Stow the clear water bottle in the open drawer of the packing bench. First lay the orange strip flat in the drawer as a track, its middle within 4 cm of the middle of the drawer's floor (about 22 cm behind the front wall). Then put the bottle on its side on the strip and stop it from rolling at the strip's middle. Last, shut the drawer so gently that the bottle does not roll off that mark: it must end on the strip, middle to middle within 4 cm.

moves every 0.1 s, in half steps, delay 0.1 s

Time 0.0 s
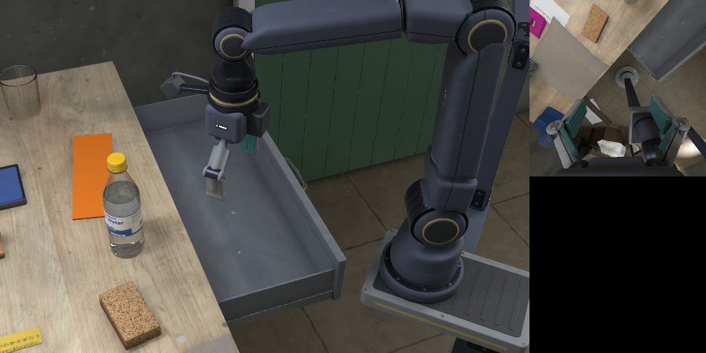C542 R492684450500600500540500591096e567621451

hold
R497502505500502500500
R490502512500504502500
R478506524501508504500
R464508537501512508500
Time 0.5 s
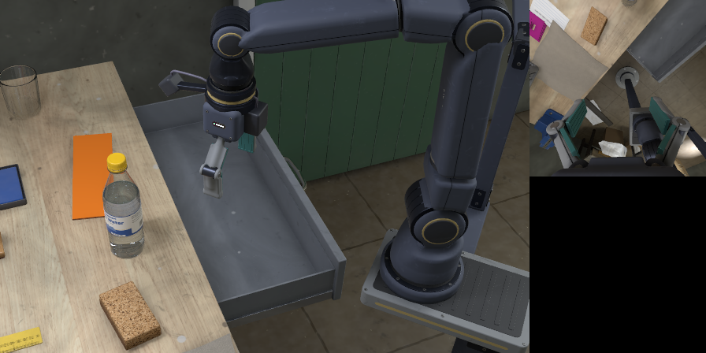C542 R490684453498600500543500590096e565621451

R452512551500518510500
R441516565500524512500
R434518573500526514500
R430518577502526514500
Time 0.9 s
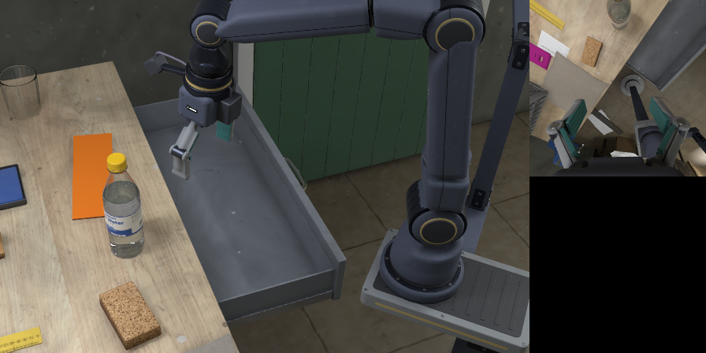C542 R477687466490600501557505582096e556622453

R429518580502526514500
R429518578503526516500
R429518578503526516500
R429518578501528516500
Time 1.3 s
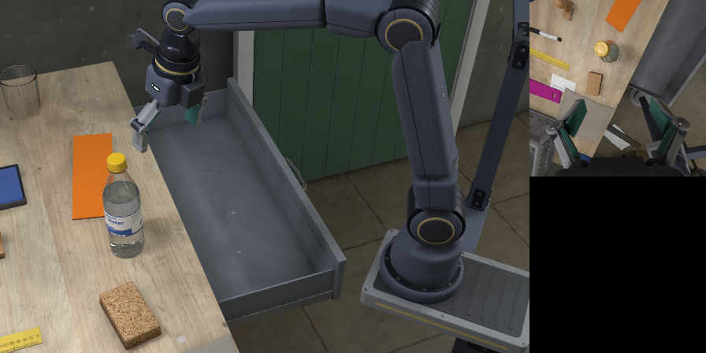C542 R460692485480598506573511567096e543625457

R429518580501528516500
R429518578503526516500
R429518580503526516500
R429518578503528516500
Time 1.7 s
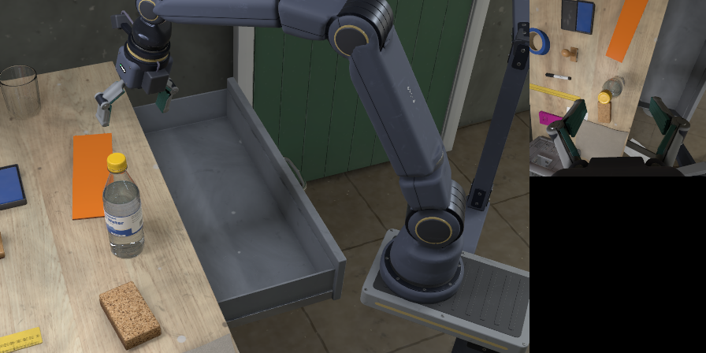C542 R444696503472595512584519551096e529632463

R429518578503528516500
R429518580503526516500
R430520577501526516500
R432522573501526516500
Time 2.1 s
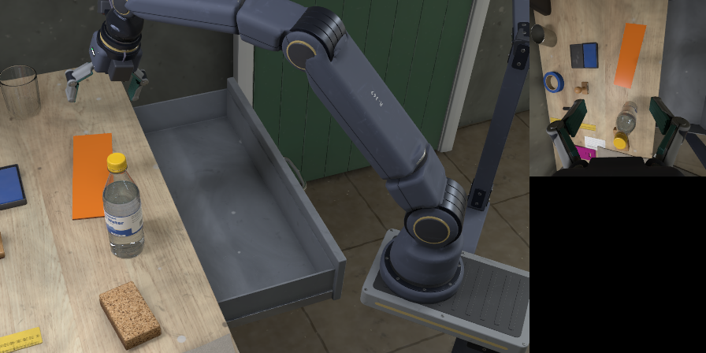C542 R431700518466592518590527535096e516643471

R439530566502522514500
R449542556502518512500
R461556542502514510500
R471568532501510506500
